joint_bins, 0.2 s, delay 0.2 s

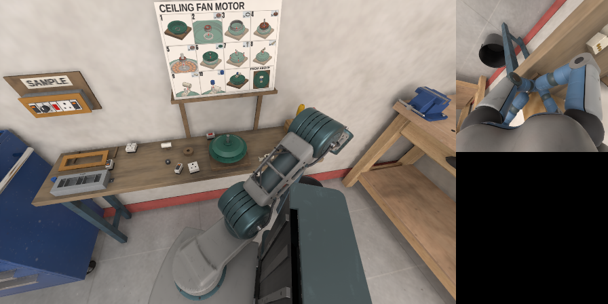R joints 128 5 41 92 -26 33 -49, -270 -565 17, 15 -38 -91, 35 -84 41, 0, tips 0 10 145, 21 0 124, 0 29 159, -21 0 124. Torso joints 516. Base. Head -78 48. Camera -44 85 707, 14 -66 -74, -98 -21 0

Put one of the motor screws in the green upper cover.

128 128 125 128 127 130 129 0 128 128 128 128 128 128 128 128 128 128 128 128 128 128 128 128 128 128
